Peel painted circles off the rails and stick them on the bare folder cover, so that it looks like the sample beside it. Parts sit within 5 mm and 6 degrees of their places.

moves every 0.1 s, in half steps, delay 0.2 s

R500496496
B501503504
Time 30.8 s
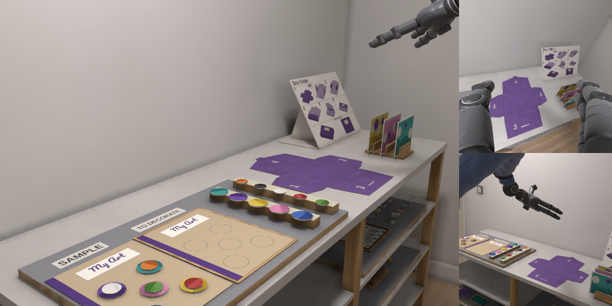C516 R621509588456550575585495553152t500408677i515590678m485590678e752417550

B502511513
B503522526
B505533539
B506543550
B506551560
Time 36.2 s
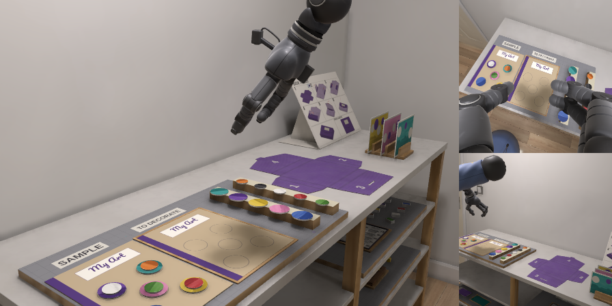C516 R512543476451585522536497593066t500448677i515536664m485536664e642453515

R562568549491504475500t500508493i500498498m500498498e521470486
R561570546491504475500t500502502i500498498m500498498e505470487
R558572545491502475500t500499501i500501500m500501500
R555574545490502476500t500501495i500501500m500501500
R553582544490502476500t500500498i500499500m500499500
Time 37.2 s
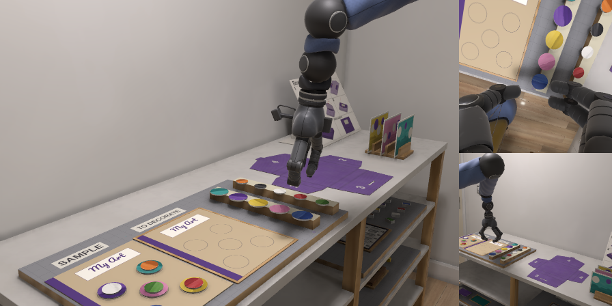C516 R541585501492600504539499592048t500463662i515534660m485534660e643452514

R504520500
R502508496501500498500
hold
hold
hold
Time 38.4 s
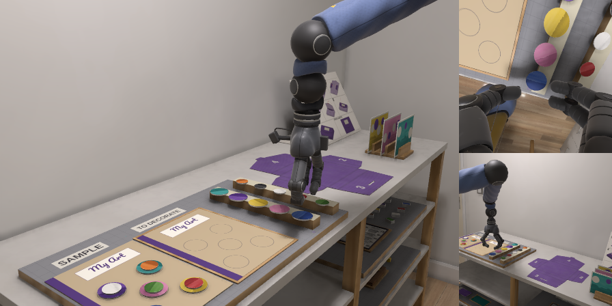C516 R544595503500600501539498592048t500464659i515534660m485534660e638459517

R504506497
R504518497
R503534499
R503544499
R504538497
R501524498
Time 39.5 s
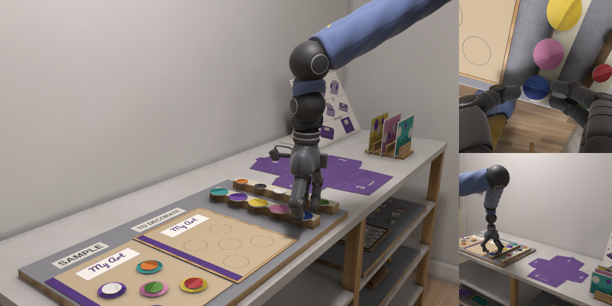C516 R544606503500600501539498592048t500464659i515534660m485534660e635464519

hold
R501498498
R501502498
R501506498
R501506498
R501506498
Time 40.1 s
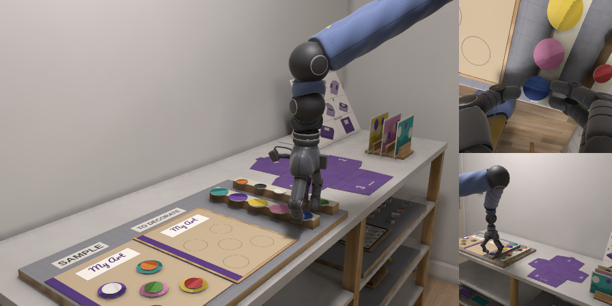C516 R544606503501600501539499592048t500464659i515534660m485534660e634465520

R501496498
hold
hold
hold
hold
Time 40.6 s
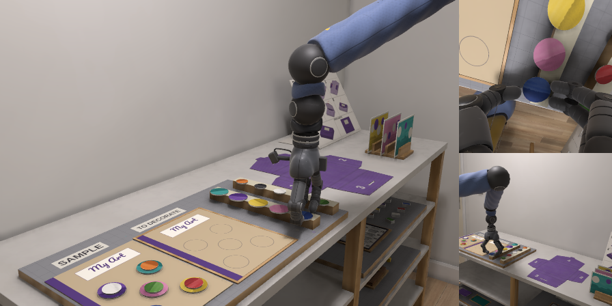C516 R544607503501600501539498592048t500464659i515534660m485534660e634466520

hold
hold
R504494497
hold
R501494498
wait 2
Rt500504500i500496500m500496500
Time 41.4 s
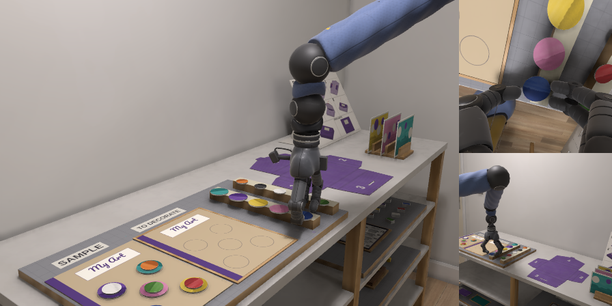C516 R544607503501600501539499592048t500464659i515535660m485534660e634465520

R502498496i500495500m500495500
Rt500504500
Rt500506500i500500501m500496500
Rm500500501
R501498498t500501500i500499500m500499500
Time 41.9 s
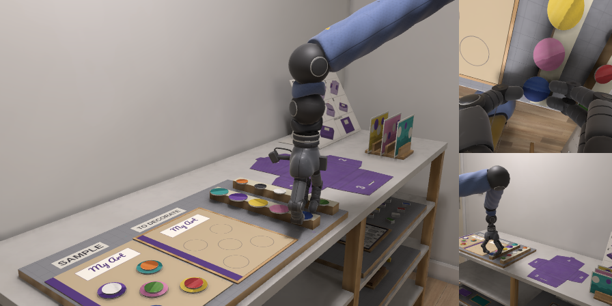C516 R544607503501600501539498592041t500468659i515532660m485530660e634465520

Rt500502499i500496499m500497499
Rt500503498i500495498m500495498
hold
R501490498t500504498
R500484496t500505498
R491476484
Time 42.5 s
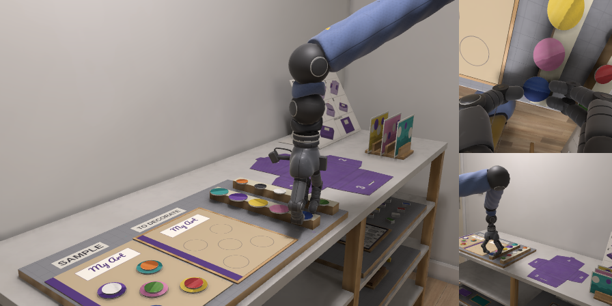C516 R544607503501600501539499592040t500468659i515532660m485530660e634465520

R478474470
R460476451
R449484439
R443492433
R442496430
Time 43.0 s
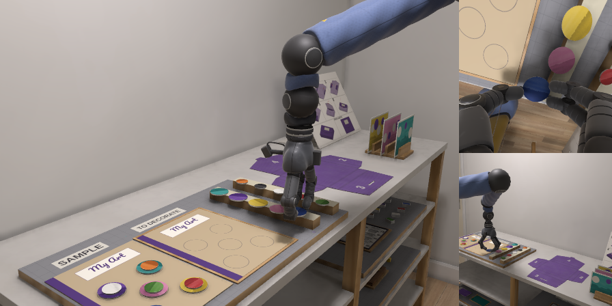C516 R537602496500600501539499592040t500468659i515532660m485530660e632469521

R458498448
R479498471
R493496487
R498496492
R498498492
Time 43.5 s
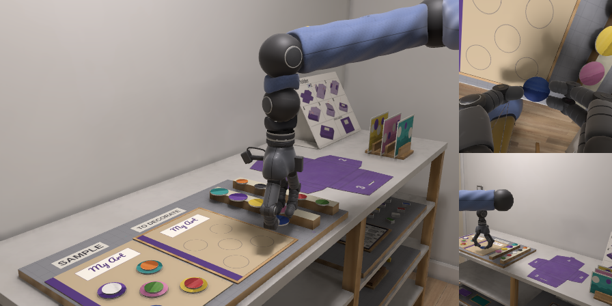C516 R527602484501600501539499592040t500468659i515532660m485530660e622494525

R497500494
R497500494
R497498494
hold
R502496496500502500500
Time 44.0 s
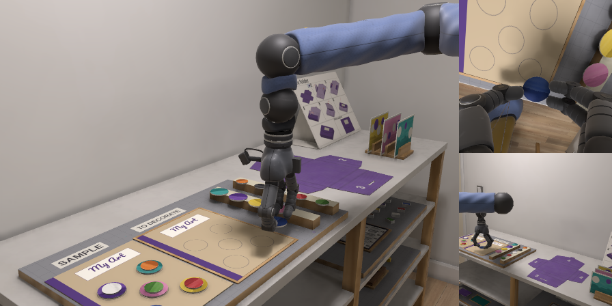C516 R526602482501600501539499592040t500468659i515532660m485530660e621499525

R502496496
R498496495
R497496494
R496498491
R493498487
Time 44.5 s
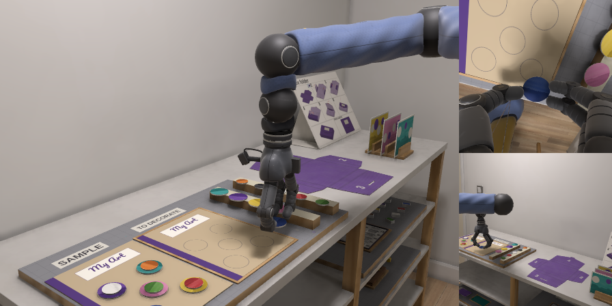C516 R525602482501600501540499592040t500468659i515532660m485530660e620500525

R493498487
R494498490
R495496493e504502500
R498500492
R497494494e457340491
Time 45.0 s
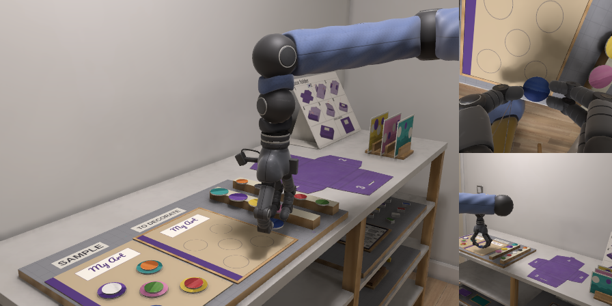C516 R523602480500600500540500592040t500468659i515532660m485530660e619502525

R495496493e457338491
R497504489e461364493
R492496489e463370494
R491496486
R488496484
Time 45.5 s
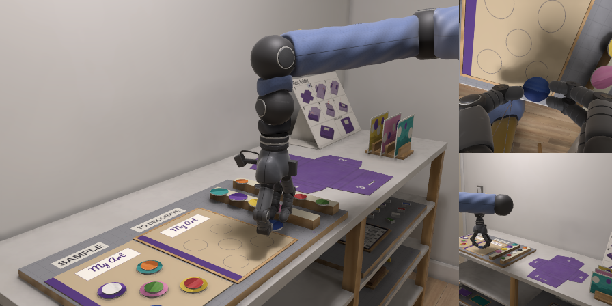C516 R523602479500600501540499592040t500468659i515532660m485530660e617502525

R490496485
R494496490
R494496490
R494496490
R494496490
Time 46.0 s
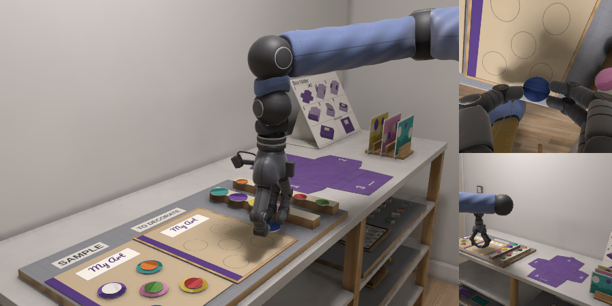C516 R521602477500600500540500592040t500468659i515532660m485530660e615502525

R485498481
R471502464
R458504450
R448506440
R445508437
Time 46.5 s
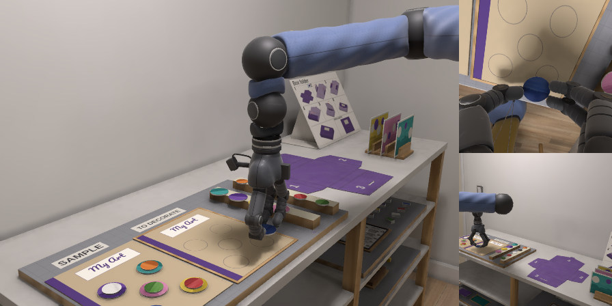C516 R518603474501600500540499592040t500468659i515532660m485530660e611502524

R455510444e430514487
R472512460
R481508472
R491504484
R498506492
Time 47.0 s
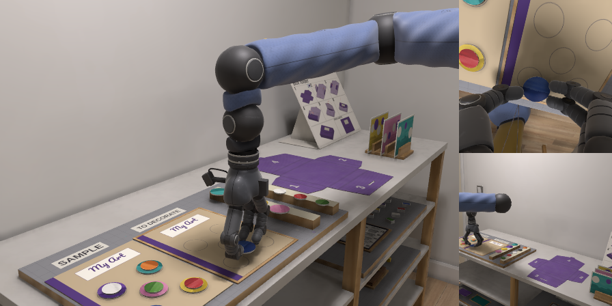C516 R507607461501600501540499592040t500468659i515532660m485530660e592504521

hold
hold
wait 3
R500496496
R498496495
R498496495
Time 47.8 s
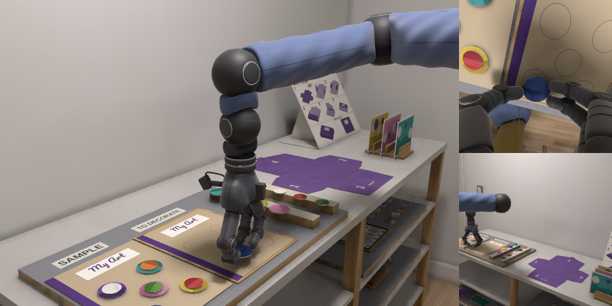C516 R506608459501600501540499592040t500468659i515532660m485530660e589505521

hold
hold
Re502492501
hold
hold
